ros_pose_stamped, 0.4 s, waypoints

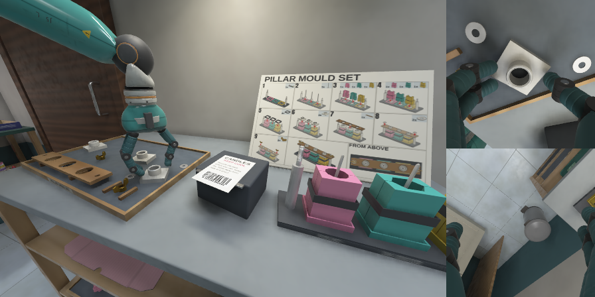R 331 -335 317, 0 0 -100, 42 91 0, 126, tips 0 -75 146, 12 74 147, -12 74 147. L 321 408 44, -1 0 -100, 98 -21 0, 50, tips 0 34 146, 12 -33 147, -12 -33 146. Base. Head 40 22. Camera 179 60 222, 71 60 -37, 64 -76 0
right_pose: {position: {x: 0.3310, y: -0.3354, z: 0.3165}, orientation: {x: 0.216, y: 0.976, z: 0.000, w: 0.000}}
right_gripper: {position: 0.1261}
right_thumb: {thumb_x: 0.0000, thumb_y: -0.0749, thumb_z: 0.1456}
right_index: {index_x: 0.0115, index_y: 0.0736, index_z: 0.1467}
right_middle: {middle_x: -0.0115, middle_y: 0.0736, middle_z: 0.1467}
left_pose: {position: {x: 0.3214, y: 0.4081, z: 0.0443}, orientation: {x: -0.779, y: -0.627, z: 0.004, w: 0.000}}
left_gripper: {position: 0.0499}
left_thumb: {thumb_x: 0.0000, thumb_y: 0.0340, thumb_z: 0.1457}
left_index: {index_x: 0.0115, index_y: -0.0329, index_z: 0.1466}
left_middle: {middle_x: -0.0115, middle_y: -0.0331, middle_z: 0.1465}
base: {forward: 0.0000, left: 0.0000, turn_left: 0.000}
head: {pan: 0.700, tilt: 0.382}

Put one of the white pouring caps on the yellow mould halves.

right_pose: {position: {x: 0.3318, y: -0.3355, z: 0.3157}, orientation: {x: 0.214, y: 0.977, z: 0.003, w: 0.000}}
left_pose: {position: {x: 0.3214, y: 0.4081, z: 0.0383}, orientation: {x: -0.776, y: -0.631, z: -0.001, w: 0.000}}
left_gripper: {position: 0.0359}
left_thumb: {thumb_x: 0.0000, thumb_y: 0.0239, thumb_z: 0.1437}
left_index: {index_x: 0.0115, index_y: -0.0249, index_z: 0.1455}
left_middle: {middle_x: -0.0115, middle_y: -0.0251, middle_z: 0.1455}
base: {forward: 0.0000, left: -0.0001, turn_left: 0.000}
